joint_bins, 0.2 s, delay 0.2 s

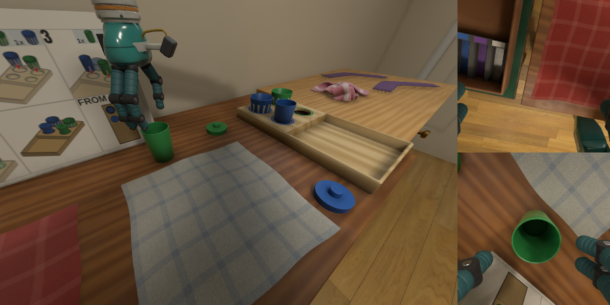R joints 80 51 -62 92 81 -91 -74, 513 -167 123, 0 1 -100, -64 77 1, 81, tips 0 -49 145, 12 49 146, -12 49 146. L joints 73 106 -58 129 -77 80 -46, 337 361 218, 0 0 -100, 0 -100 0, 126, tips 0 75 145, 12 -74 147, -12 -74 147. Torso joints 461. Base. Head -45 38. Camera 168 -61 261, 56 -56 -62, -71 -71 0

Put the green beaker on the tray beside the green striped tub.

124 125 126 125 124 133 127 148 128 128 128 128 128 128 128 128 128 128 128 128 128 128 128 128 255 128 128 128 128 128 128 128 128 128 128 128 128 128 128 128
